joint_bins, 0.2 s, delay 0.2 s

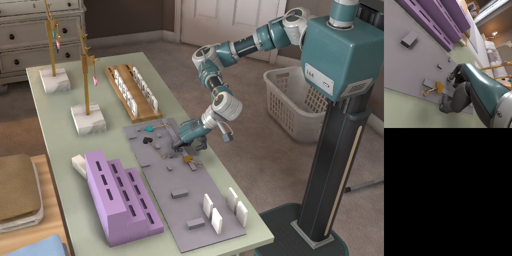R joints 54 33 -76 112 22 -105 77, 501 -97 831, -7 -25 -97, 96 -27 0, 26, tips 16 18 107, 16 75 108, 7 44 74, -10 40 66, -22 39 59. Torso joints 676. Base. Camera 1089 936 1786, -40 -70 -59, -88 47 5

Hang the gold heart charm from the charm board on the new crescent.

127 128 127 127 127 129 128 69 128 128 128 128 128 128 128 128 128 128 128 128 128 128 128 128 128 128 128
